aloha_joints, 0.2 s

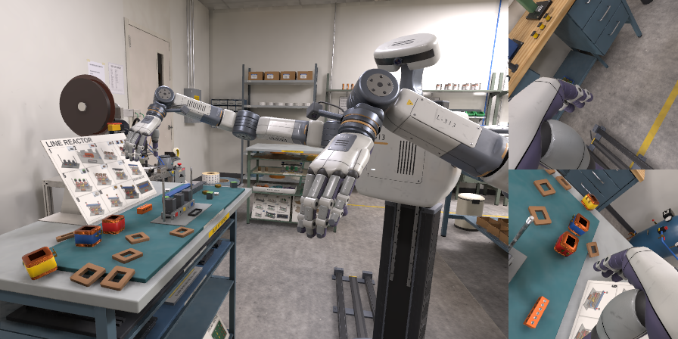R joints 99 71 -74 41 100 -82 -59, 539 -687 1072, 5 -12 -99, 90 44 -1, 96, tips 15 -12 123, 21 106 124, 4 106 125, -13 107 122, -28 104 102. L joints 82 22 -60 88 48 -97 53, 645 74 1059, 0 0 -100, -100 0 0, 96, tips 15 12 123, 21 -106 124, 4 -106 125, -13 -107 122, -28 -104 102. Torso joints 648. Base. Camera 1085 316 1223, -73 -66 -18, -68 74 2
[1.429, 0.375, -1.039, 1.540, 0.841, -1.685, 0.921, 1.00, 0.015, 0.012, 0.123, 0.021, -0.106, 0.124, 0.004, -0.106, 0.125, -0.013, -0.107, 0.122, -0.028, -0.104, 0.102, 1.732, 1.247, -1.298, 0.718, 1.752, -1.438, -1.026, 1.00, 0.015, -0.012, 0.123, 0.021, 0.106, 0.124, 0.004, 0.106, 0.125, -0.013, 0.107, 0.122, -0.028, 0.104, 0.102, 0.648, 0.000, 0.000, 0.000]

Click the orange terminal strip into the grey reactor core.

[1.429, 0.374, -1.040, 1.539, 0.840, -1.685, 0.921, 1.00, 0.015, 0.012, 0.123, 0.021, -0.106, 0.124, 0.004, -0.106, 0.125, -0.013, -0.107, 0.122, -0.028, -0.104, 0.102, 1.648, 1.276, -1.292, 0.759, 1.796, -1.376, -1.032, 0.86, 0.015, -0.001, 0.124, 0.021, 0.094, 0.125, 0.004, 0.094, 0.125, -0.013, 0.095, 0.122, -0.028, 0.095, 0.107, 0.648, 0.000, 0.000, 0.000]
